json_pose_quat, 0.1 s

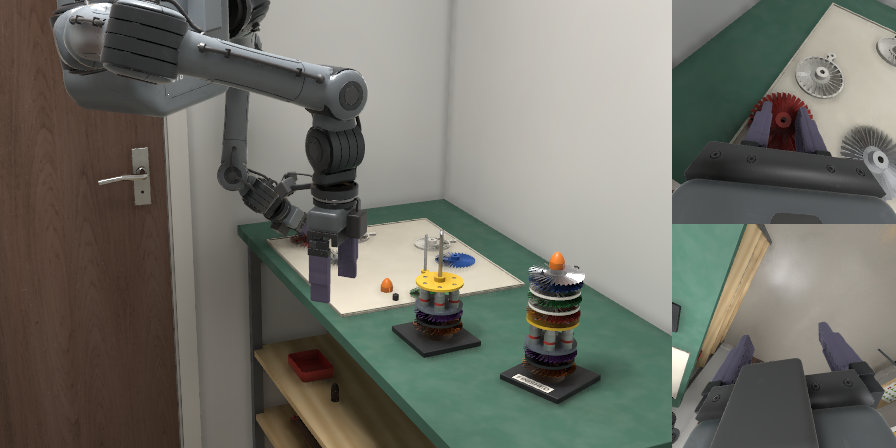R 463 -266 309, 0 0 -100, 0 -100 0, 94. L 24 623 32, 28 72 -63, 92 -38 -3, 34. Base. Camera 1003 -1564 893, -36 87 -33, 92 38 0
{"right": {"position": [0.463, -0.266, 0.309], "rotation": [0.000, 1.000, 0.000, 0.000], "gripper": 0.094}, "left": {"position": [0.024, 0.623, 0.032], "rotation": [0.247, -0.755, -0.497, -0.350], "gripper": 0.034}, "base": [0.000, 0.000, 0.000]}

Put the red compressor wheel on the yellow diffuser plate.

{"right": {"position": [0.464, -0.266, 0.309]}, "left": {"rotation": [0.247, -0.754, -0.498, -0.350], "gripper": 0.000}}
